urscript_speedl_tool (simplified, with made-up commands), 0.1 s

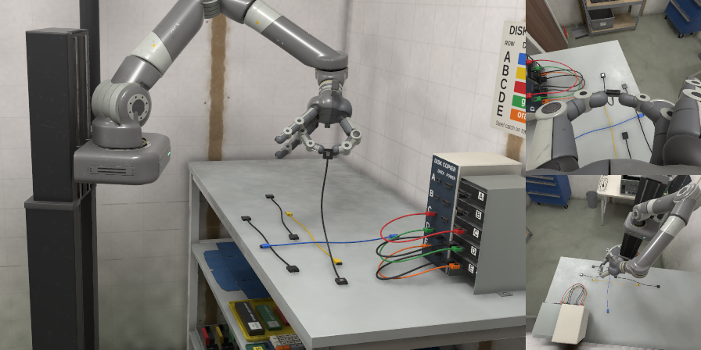R 174 350 1556, -6 68 -73, -100 -3 6, 16, tips 0 -21 158, 30 117 164, 0 18 160, -30 114 166. Base. Camera 613, 1 26 97, 100 -5 0

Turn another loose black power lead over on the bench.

speedl(in_tool([-0.084, -0.005, -0.002, -0.08, 0.08, 0.04]), a=5)
rq_move(253)
set_thumb([0.000, 0.000, 0.000])
set_index([0.000, 0.000, 0.000])
set_middle([0.000, 0.000, 0.000])
set_ring([0.000, 0.000, 0.000])
set_base([0.000, 0.000, 0.00])
